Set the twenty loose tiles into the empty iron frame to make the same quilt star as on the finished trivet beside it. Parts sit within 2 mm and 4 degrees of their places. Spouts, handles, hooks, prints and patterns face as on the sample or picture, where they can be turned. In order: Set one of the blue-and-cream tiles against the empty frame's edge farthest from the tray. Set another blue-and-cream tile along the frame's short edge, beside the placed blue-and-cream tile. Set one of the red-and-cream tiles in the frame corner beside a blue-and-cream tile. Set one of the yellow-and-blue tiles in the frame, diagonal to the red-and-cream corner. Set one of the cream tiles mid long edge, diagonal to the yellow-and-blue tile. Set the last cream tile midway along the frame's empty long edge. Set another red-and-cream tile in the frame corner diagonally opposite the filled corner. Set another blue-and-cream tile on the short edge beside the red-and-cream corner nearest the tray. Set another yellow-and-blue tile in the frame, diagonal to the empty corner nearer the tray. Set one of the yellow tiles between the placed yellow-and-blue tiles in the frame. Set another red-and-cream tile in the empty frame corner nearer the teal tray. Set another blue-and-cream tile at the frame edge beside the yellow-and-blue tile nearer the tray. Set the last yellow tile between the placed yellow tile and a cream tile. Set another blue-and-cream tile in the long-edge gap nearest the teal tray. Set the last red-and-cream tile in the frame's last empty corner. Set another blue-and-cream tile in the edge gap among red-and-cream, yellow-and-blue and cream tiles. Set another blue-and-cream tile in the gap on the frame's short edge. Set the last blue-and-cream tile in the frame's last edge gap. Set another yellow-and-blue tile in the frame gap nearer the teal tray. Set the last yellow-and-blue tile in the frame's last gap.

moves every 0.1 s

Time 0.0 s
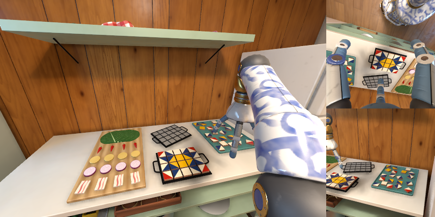C521 R567571341501600500400501503142t500418647i571541647m429541647e545548274

hold
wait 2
Re499495497
Re499491495
Re499490494
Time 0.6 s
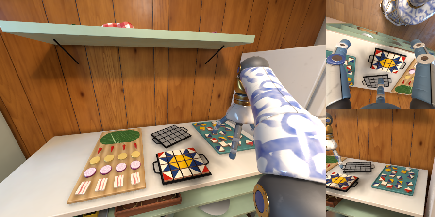C521 R567573341501600500400501503142t500418647i571541647m429541647e545548273

R500501500e498489494
Re498487493
Re498485493
Re498483493
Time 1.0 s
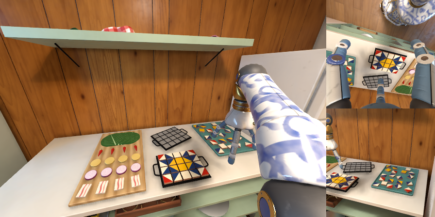C521 R567578341501600500400501503142t500418647i571541647m429541647e544548270

Re498482493
Re499481493
R500500501e499480493
Re498479494
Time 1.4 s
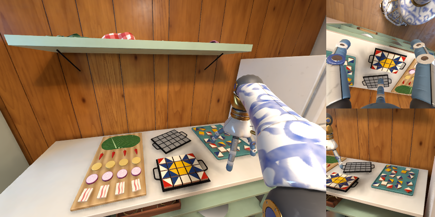C521 R567586341501600499400501502142t500418647i571541647m429541647e544547267

Re498479494
Re499479494
Re499479495
Re499479496
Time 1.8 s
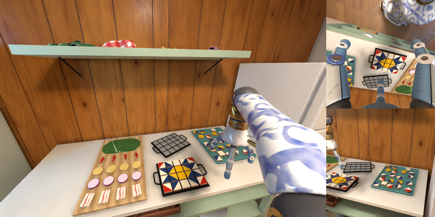C521 R567595341501600500400501502142t500418647i571541647m429541647e543547265

Re499479496
Re499479497
Re499479498
Re500479498
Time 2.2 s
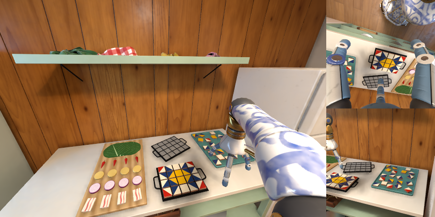C521 R567604341501600499400501502142t500418647i571541647m429541647e543547263

Re500479499
Re500479500
Re500479500
Re500479501
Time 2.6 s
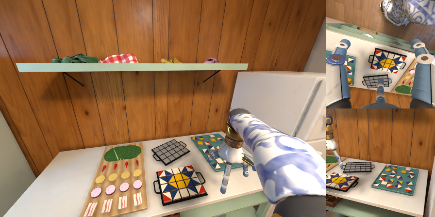C521 R567613341501600499400501502142t500418647i571541647m429541647e543547263

R500499501e500479501
Re501481502
Re500484501
Re500488501
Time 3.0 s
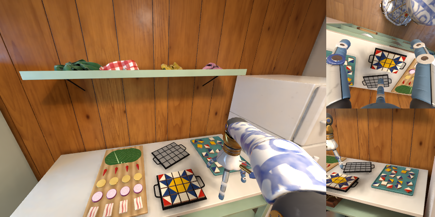C521 R566621341501600499400501502142t500418647i571541647m429541647e543547264

Re500490501
R500499500500501500500e500491501
Re500493501
hold
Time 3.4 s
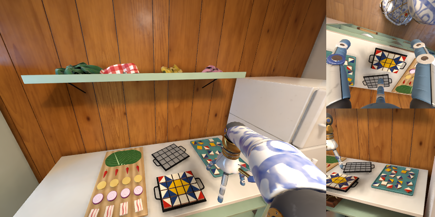C521 R566625341501600499400501503142t500418647i571541647m429541647e543547265

R500499500
hold
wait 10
R500499500t500501500i499500500m501500500
R500498500t500507500i494497500m506497500
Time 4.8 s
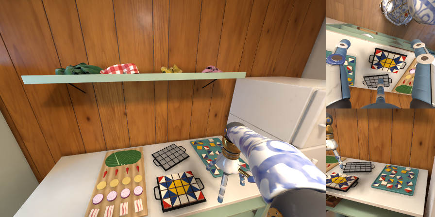C521 R566625341501600500400501503142t500418647i571541647m429541647e543547265

Rt500512500i490494500m510494500
Rt500511500i491494500m509494500
Rt500509499i491495499m509495499
Rt500506500i491495500m509495500
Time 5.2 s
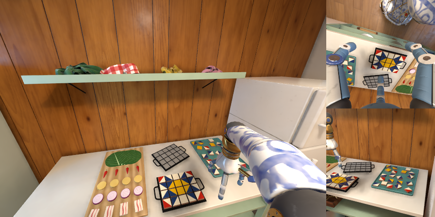C521 R566625341501600500400501503120t500432647i559534647m441534647e543547265

Rt500505500i490495500m510495500
Rt500505500i490494500m510494500
Rt500507500i490494500m510494500
Rt500508500i490494500m510494500
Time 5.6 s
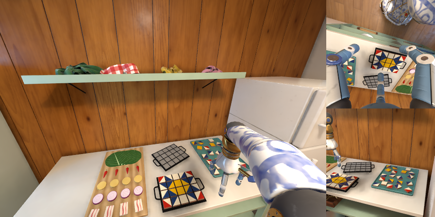C521 R566625341501600500400501503097t500439647i547527647m453527647e543547265

Rt500508500i496498500m504498500 B501499501
Rt500508500i496498500m504498500 B505494503
R501500500t500508500 B512485507
Rt500498500i497498500m503498500 B519477512
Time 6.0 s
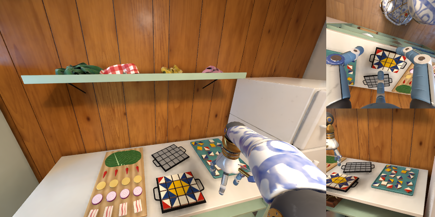C521 R567625341501600500400501503081t500449647i541524647m459524647e544547265

Rt500502500i492495499m508495499 B525469517
Rt500504500i499499500m501499500 B531463520
Rt500505500i497498500m503498500 B536458522
Rt500503500i503502500m497502500 B539454524
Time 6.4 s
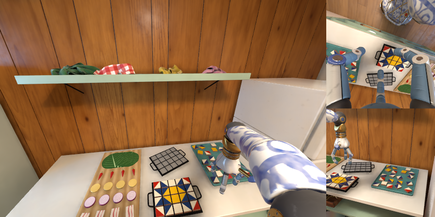C521 R567625341501600500400501503073t500453647i537522647m463522647e543547265

B541451526
B542450527
B542451527
B540453526
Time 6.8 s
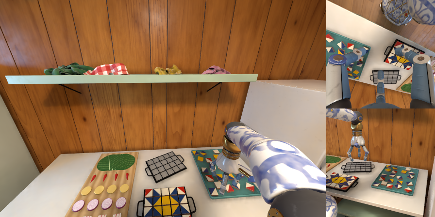C521 R567625341501600500400501503076t500453647i539523646m461523646e543547265

B538456524
B534460521
B528466518
B522472514
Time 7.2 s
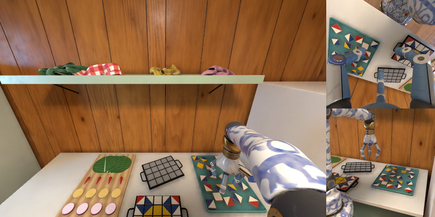C521 R567625341501600499400501503076t500453647i539523646m461523646e543547264

B516480510
B509489506
hold
hold
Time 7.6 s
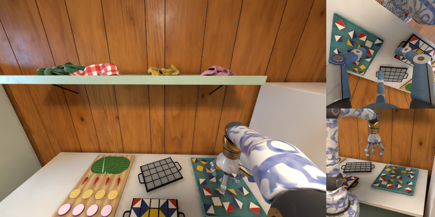C521 R567625341501600499400501503076t500453647i539523646m461523646e543547265

hold
hold
hold
R500504501500499502500
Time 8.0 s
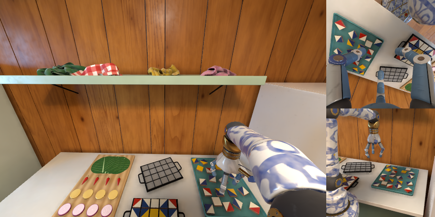C521 R567625341501600500400501503076t500453647i539523646m461523646e543547265

R501518505500498507500
R504537510501497513500
R509552515504497517500e511508537
R516561515508500517500e512512544
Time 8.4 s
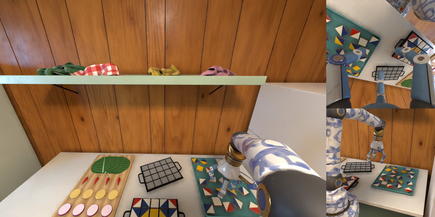C521 R568640345483599501401483499076t500454647i539523646m461523646e547549275

R525564513510503513500e512516546
R535560507510505506500e511518543
R538549501509506499500e508516534
R531533497506505496500e504511522
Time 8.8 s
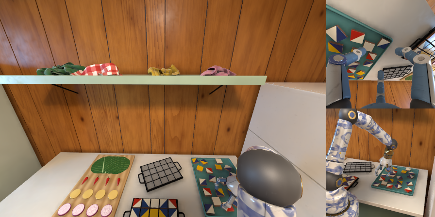C521 R580665349472595514404471501076t500454647i540523646m461523646e551556294

R517517497503503496500e501506511
R506506499502502498500e499501503
hold
hold
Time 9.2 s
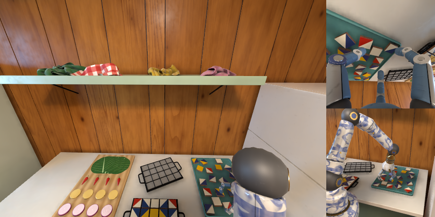C521 R585670348475595518404474504076t500454647i540523646m461523646e552558297

hold
R501502500
R502505499
R502509499
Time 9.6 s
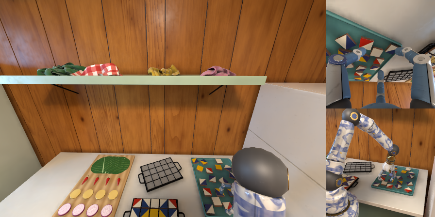C521 R585671348475595518403474504076t500454647i540523646m461523646e552558298

R502513499
R503516499
R505518499
R504519499
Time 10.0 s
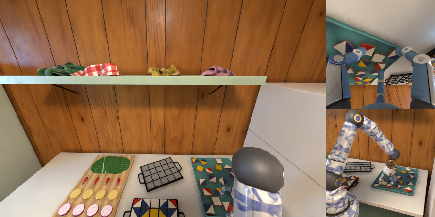C521 R587679347475595518404474503076t500454647i540523646m461523646e555561302

R503519500500499499500
R502518500
R502516499
R502512499
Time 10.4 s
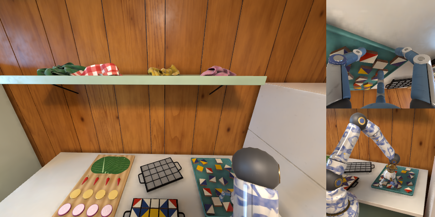C521 R588686347476595518403475503076t500454647i540523646m461523646e558565306

R500509500
R499505500
R500502500
R500500499
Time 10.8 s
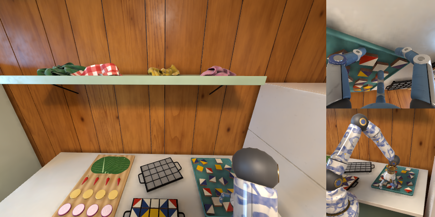C521 R588688347476595518403475503076t500454647i540523646m461523646e559566307

R500500497
R500500494
R500500492
R500499491e504496493
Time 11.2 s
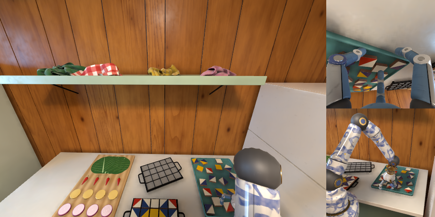C521 R588688345476595518403475502076t500454647i540523646m461523646e559566306

R500500489e506496491
R500500487e505496491
R500500487e505496492
R500500489e505496493
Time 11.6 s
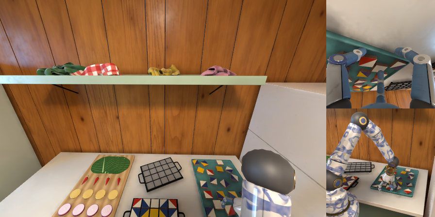C521 R588688340476595518403475502076t500454647i540523646m461523646e562564302

R500500490e504497493
R500500492e504498494
R500500494e504498495
R500499496e504498495
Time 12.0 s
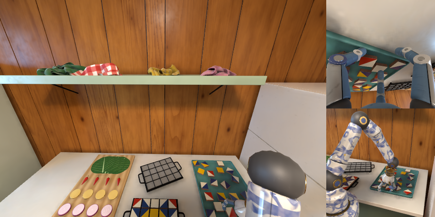C521 R588688338476595518403475502075t500454647i540523646m461523646e563562299

R500497498e502498495
R499494499e499497496
R499490500
R500488501t500500499
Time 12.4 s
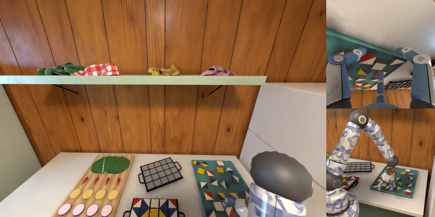C521 R588685338476595518403475502076t500454647i540523646m461523646e563561297

R500488501
R500491500t500501500
R500494500t500500501
R500497500
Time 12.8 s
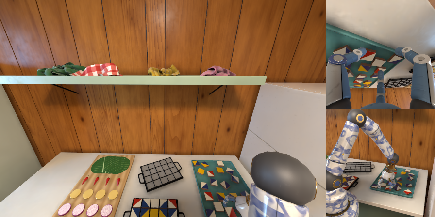C521 R588681339476595518403475503076t500454647i540523646m461523646e561559295

hold
hold
R500500501500502500500
R499500502500504500500
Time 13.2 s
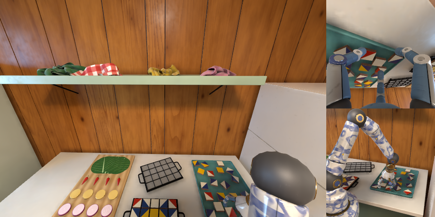C521 R588681339476595519403475505076t500454647i540523646m461523646e561559295

R498500504500507499500
R497500505500510499500
R496500507501513499500
R496500509501516498500
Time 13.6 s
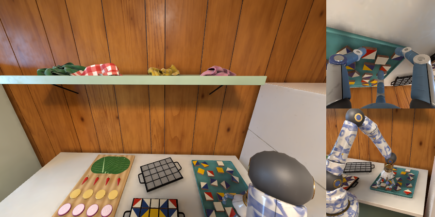C521 R586681342481596523405476521076t500454647i540523646m461523646e559558294

R495500509500518497500
R495500509500518497500
R495499510500518498500
R495499510500518498500
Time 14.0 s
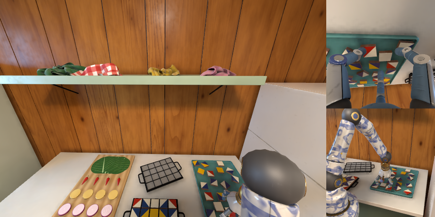C521 R584681346492596527414480546076t500454647i540523646m461523646e554557294

R495500509500518498500
R495500509500518498500
R495500509500518498500
R495500509499518498500
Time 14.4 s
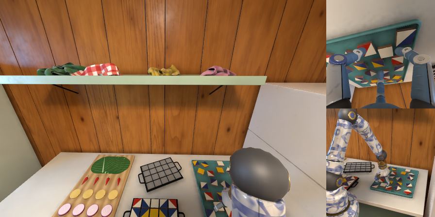C521 R583681350503596527429483568076t500454647i540523646m461523646e549556295

R494500509499518498500e475504510
R494500509499518497500
R495500508499518497500
R495500508499519498500
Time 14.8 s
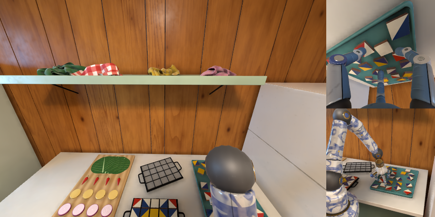C521 R581681354514596524450486586076t500454647i540523646m461523646e537559299

R495501509499518498500
R494501509498518498500
R495500509498518499500
R494500509498518499500
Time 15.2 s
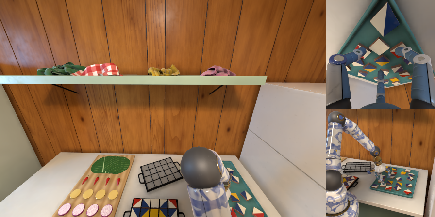C521 R579681358522596516475489596076t500454647i540523646m461523646e524564305

R495501508498518498500e467521514
R495501508498518498500e468523513
R494500508498518499500
R494500508498519499500
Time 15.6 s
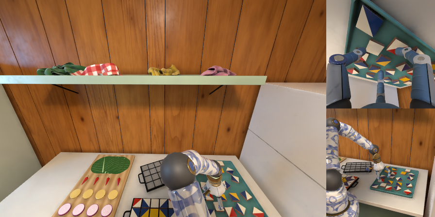C521 R576681361527596507503492600076t500454647i540523646m461523646e511574311

R495500508498518499500
R495501509498518499500
R495501508498518499500
R494501508497518500500
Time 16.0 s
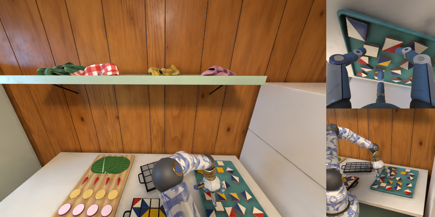C521 R574681364529595496530495595076t500454647i540523646m461523646e504583316

R494502508497517500500
R495503507498516500500e496520511
R496503506499514500500e498517510
R497503505499511500500e500513508
